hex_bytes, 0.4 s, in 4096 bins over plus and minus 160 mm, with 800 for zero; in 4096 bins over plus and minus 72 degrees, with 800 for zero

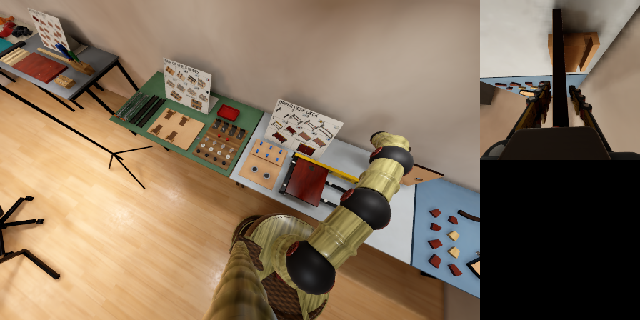R 950 910 350, 73 59 -35, 44 0 90, 42. Base. Camera 1054, 0 92 40, 100 0 0

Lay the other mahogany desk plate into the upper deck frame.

8058018017FB7F6801FFF800800800
